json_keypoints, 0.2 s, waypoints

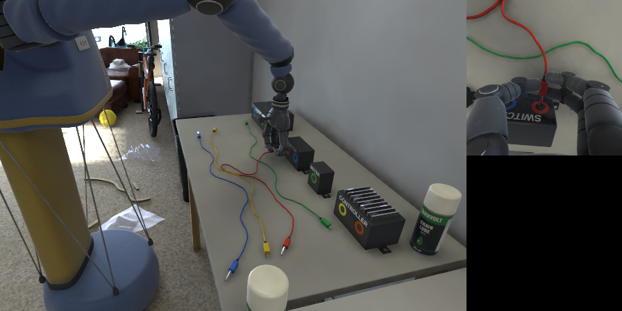R 820 -158 39, -3 -1 -100, -25 97 0, 5, tips 0 -16 158, 15 10 159, -15 13 160. Base. Camera 583 -1172 571, 7 88 -47, 100 -7 1
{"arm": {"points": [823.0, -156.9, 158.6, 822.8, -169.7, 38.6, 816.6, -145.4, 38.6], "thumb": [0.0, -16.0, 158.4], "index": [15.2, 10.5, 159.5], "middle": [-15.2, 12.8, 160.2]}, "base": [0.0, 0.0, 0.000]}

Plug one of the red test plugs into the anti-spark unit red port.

{"arm": {"points": [825.6, -156.2, 159.2, 824.9, -166.6, 39.2, 819.9, -147.2, 39.3], "thumb": [0.0, 1.4, 146.9], "index": [15.2, -3.1, 152.1], "middle": [-15.2, -3.0, 151.8]}}
